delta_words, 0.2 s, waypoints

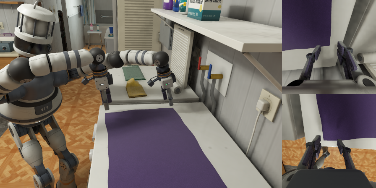R -148 451 815, 11 99 9, 14 7 -99, 50. L 156 466 896, 26 95 17, -18 -12 98, 50. Camera 1375, 1 44 90, 100 -3 0

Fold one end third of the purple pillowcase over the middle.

R right 20 down 14 away 20 ccw 3 tipright 2 L right 3 up 1 near 1 tipright 1
